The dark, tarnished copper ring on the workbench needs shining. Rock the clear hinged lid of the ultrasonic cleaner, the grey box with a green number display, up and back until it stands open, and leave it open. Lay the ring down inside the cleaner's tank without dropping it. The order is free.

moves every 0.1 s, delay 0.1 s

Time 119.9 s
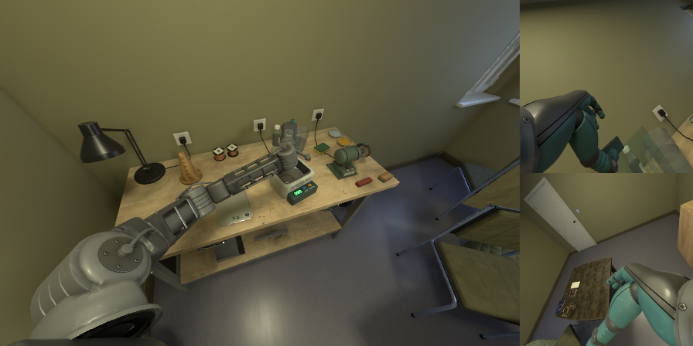C546 R611557167575550543526537411096t515488623i521606624m504606625r487607622e529538090 L534614425510565576492576436040t515491617i515415617m506457575r490460566e447619332 E557547

L490499515
L492500513
L494501509
L496500506
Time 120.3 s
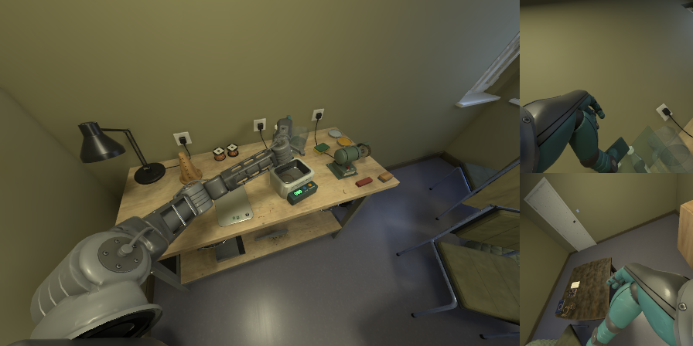C546 R611557166575550543526537411096t515488623i521606624m504606625r487607622e529538090 L531614430510565576492576436040t515491617i515415617m506457575r490460566e446618333 E557547

hold
hold
hold
L502500496
L505499491e500500500
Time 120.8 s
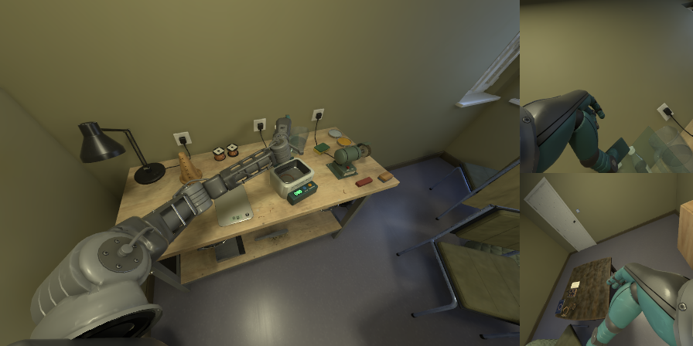C546 R611557166575550543526537411096t515488623i521606624m504606625r487607622e529538090 L530614431510565576492576436040t515491617i515415617m506457575r490460566e445618333 E557547

L511498482e502502499
L514497475
L515497466
L511496461
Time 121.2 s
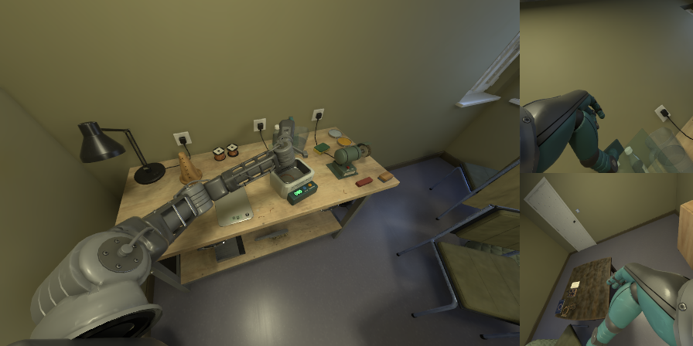C546 R611557166575550543526537411096t515488623i521606624m504606625r487607622e529538090 L535613422511564576492576436040t515491617i515415617m506457575r490460566e447620331 E557547

L503496457
L495496456
L490497455e482508494
L487497455e481506494
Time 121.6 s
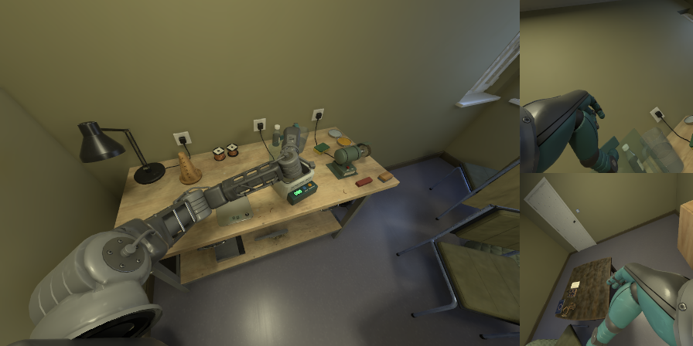C546 R611557166575550543526537411096t515488623i521606624m504606625r487607622e529538090 L536611404511564576492576436040t515491617i515415617m506457575r490460566e442624328 E557547

L487497458e483506494
L488498463e487506494
L492498474
L495498485
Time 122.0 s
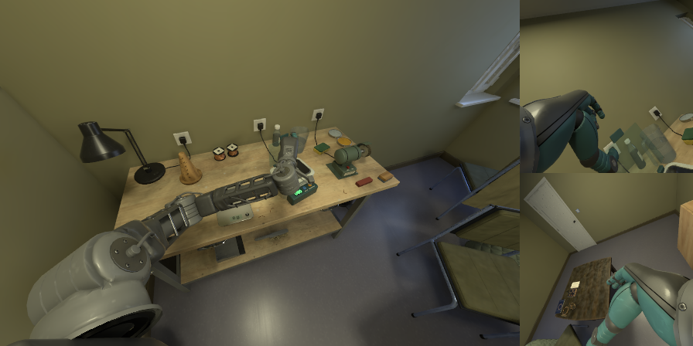C546 R611557166575550543526537411096t515488623i521606624m504606625r487607622e529538090 L531610389511564576492576436040t515491617i515415617m506457575r490460566e437626326 E557547

L498499494
hold
L500500500
hold
hold
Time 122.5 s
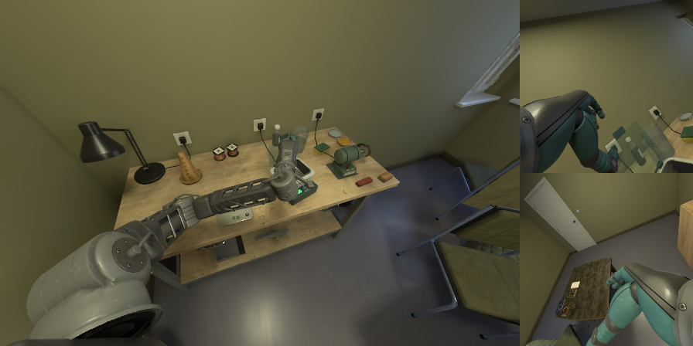C546 R611557166575550543526537411096t515488623i521606624m504606625r487607622e529538090 L530610385510564576492576436040t515491617i515415617m506457575r490460566e436627325 E557547

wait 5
L500500500501500500500
hold
hold
hold
hold
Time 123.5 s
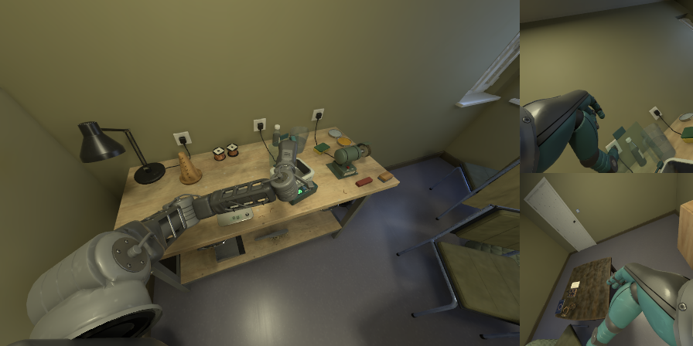C546 R611557166575550543526537411096t515488623i521606624m504606625r487607622e529538090 L530610385510564576492577437040t515491617i515415617m506457575r490460566e436627325 E557547

hold
hold
hold
hold
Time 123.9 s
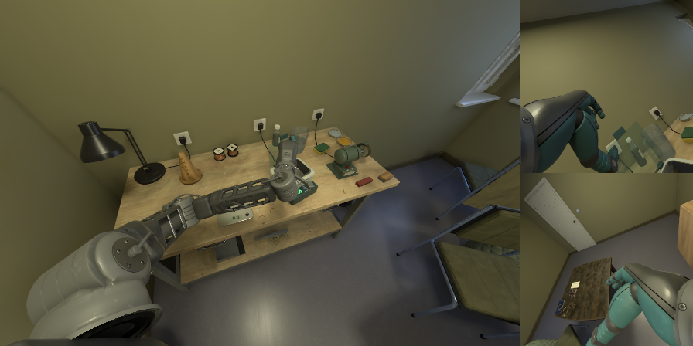C546 R611557166575550543526537411096t515488623i521606624m504606625r487607622e529538090 L530610385510564576492577437040t515491617i515415617m506457575r490460566e436627325 E557547

done
